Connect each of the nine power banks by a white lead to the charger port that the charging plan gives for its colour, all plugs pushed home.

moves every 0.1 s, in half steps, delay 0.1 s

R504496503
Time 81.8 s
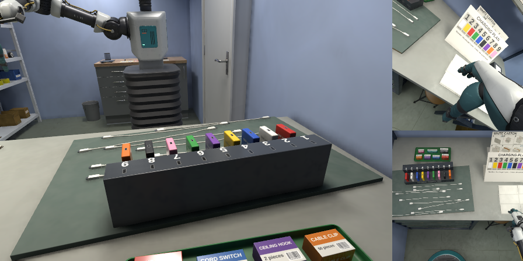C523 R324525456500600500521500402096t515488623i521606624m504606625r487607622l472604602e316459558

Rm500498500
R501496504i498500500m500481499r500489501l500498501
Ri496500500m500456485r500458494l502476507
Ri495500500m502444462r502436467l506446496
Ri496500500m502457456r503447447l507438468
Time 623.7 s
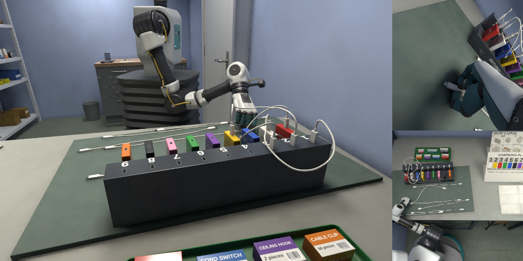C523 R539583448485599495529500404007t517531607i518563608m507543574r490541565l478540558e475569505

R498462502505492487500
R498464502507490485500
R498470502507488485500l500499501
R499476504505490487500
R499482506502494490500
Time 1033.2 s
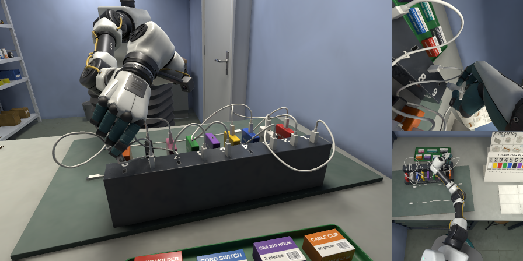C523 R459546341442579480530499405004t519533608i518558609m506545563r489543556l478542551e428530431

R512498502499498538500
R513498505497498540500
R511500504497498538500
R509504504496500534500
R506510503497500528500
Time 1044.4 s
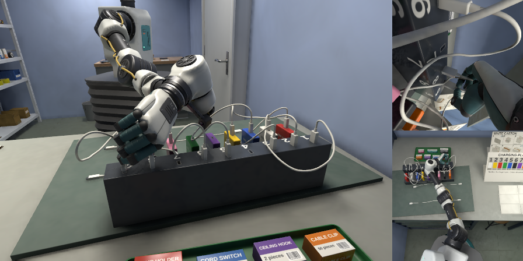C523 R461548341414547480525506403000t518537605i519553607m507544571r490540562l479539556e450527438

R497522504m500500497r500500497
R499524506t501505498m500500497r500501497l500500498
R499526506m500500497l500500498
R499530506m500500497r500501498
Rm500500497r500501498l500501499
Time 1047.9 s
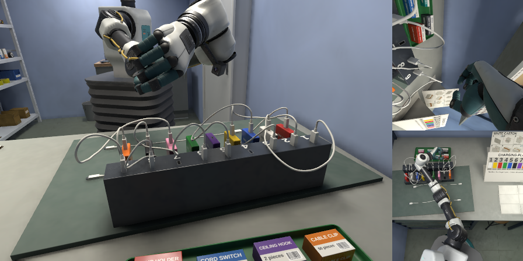C523 R469517351415546475531507405008t518531606i518564608m506543573r490540565l479539559e453524438

R484476572509470508500
R488492573513464508500
R492504564517458505500
R501512547524456500500
R509518528532458494500
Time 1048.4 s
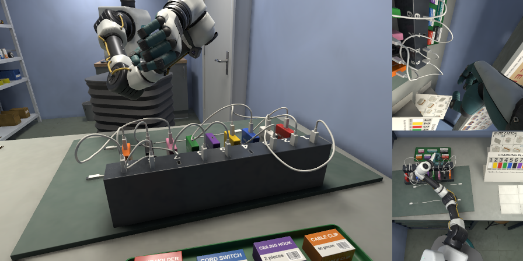C523 R467514366423545455558518420008t518530606i518564608m506543574r490540566l478539559e435534435

R516520513537462489500
R517520507541468485500
R519516510546472484500
R516512521548476485500
R514510533548476485500
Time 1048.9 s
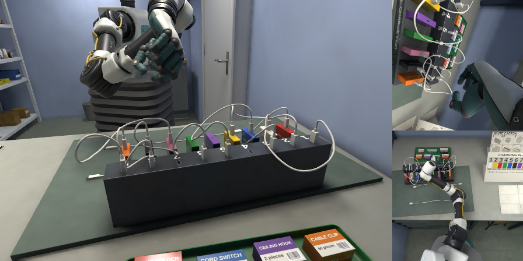C523 R472520369443568454580533450008t518530606i518564608m506543574r490540566l478539559e422524427

R510508545549474489500
R503508549548472495500
R501514551544470502500
R497522548542466506500
R497530540537460509500
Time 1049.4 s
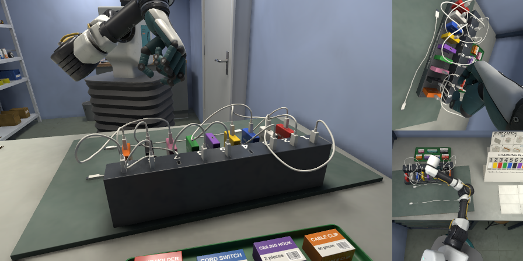C523 R474525381455585472589543486008t518530606i518564608m506543574r490540566l478539559e411512422

R492536531531456510500
R493546525525452509500
R492550519523452506500
R490552519522450504500
R490550519522450502500
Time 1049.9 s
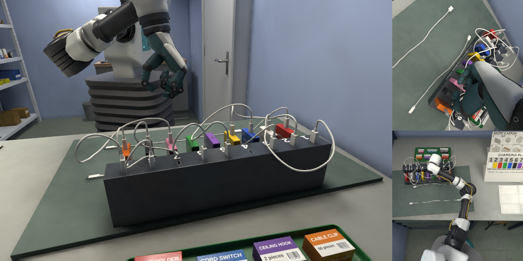C523 R472536387458588476582548532008t518530606i518564608m506543574r490540566l478539559e408511422

R492548519522450500500
R492550521523452498500
R494548523523452494500
R492546523524452492500
R491546525525452488500
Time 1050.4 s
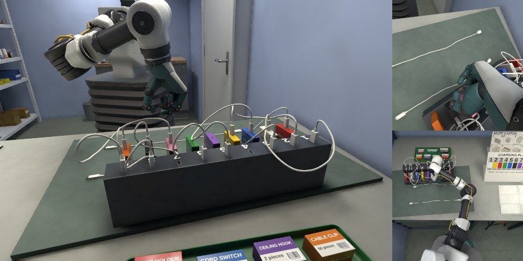C523 R471550392470593478559536572008t518530606i518564608m506543574r490540566l478539559e408514423

R493546527523454486500
R493544529524456482500
R495540528524458480500
R493532525522464482500
R496526522517472483500
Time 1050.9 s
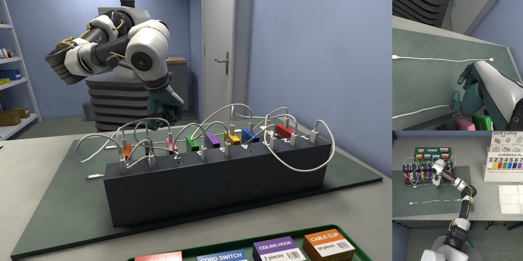C523 R470562399490599490530512595008t518530606i518564608m506543574r490540566l478539560e407518424

R497520518513478486500
R497512514508486489500
hold
R499498504502498498500
hold
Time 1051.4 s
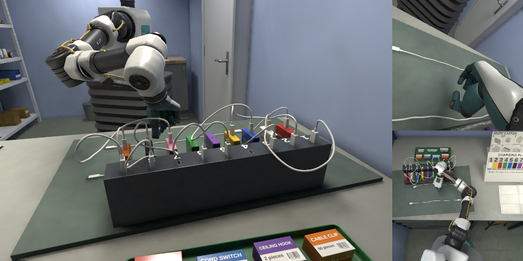C523 R470566402500600498517502599008t518530606i518564608m506543574r490540566l478539560e406519425

R499496504
hold
hold
hold
hold
R500498502
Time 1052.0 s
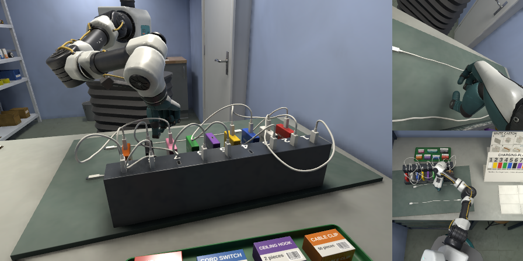C523 R470566402500600499516501599008t518530606i518564608m506543574r490540566l478539560e407519425

R500498500
hold
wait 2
R499494504
R500482502e504492503
R500466502e506478503
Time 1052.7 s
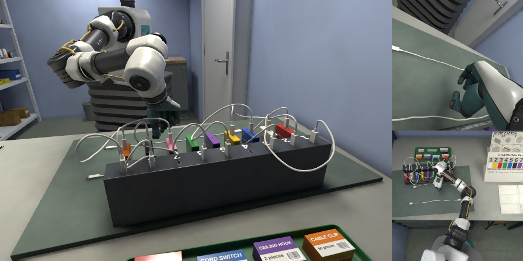C523 R471566402500600499516501599008t518530606i518564608m506543574r490540566l478539560e407519425

R498450502e505464505
R497442504e505458505
R497442504e505458505
R499448504e505460505
R499452504e505462505
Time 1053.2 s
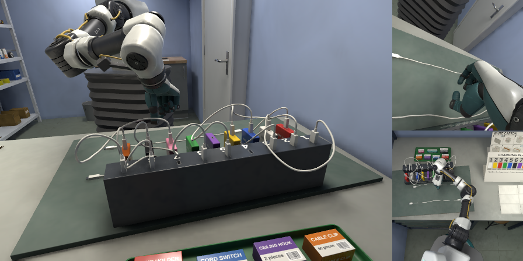C523 R470553401500600499517501599008t518530606i518564608m506543574r490540566l478539560e408508426

R500456502e505464505
R500458502e505464505
R499456504e505464505
R499460504e505464505
R499472504e507472505
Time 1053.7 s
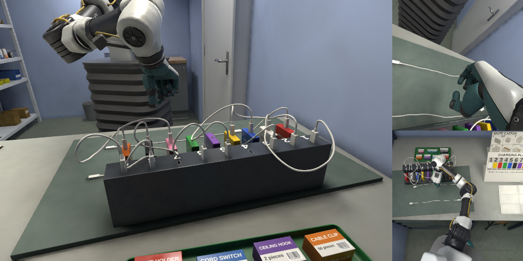C523 R471542401500600499517501599008t518530606i518564608m506543574r490540566l478539560e409498426

hold
hold
hold
R500494502
hold
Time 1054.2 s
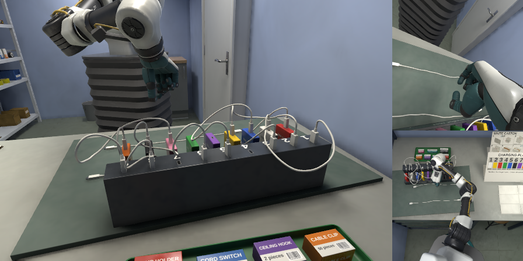C523 R471541401500600499517501599008t518530606i518564608m506543574r490540566l478539560e409497427

hold
B498499501
B492498505
B484497509
B476495513
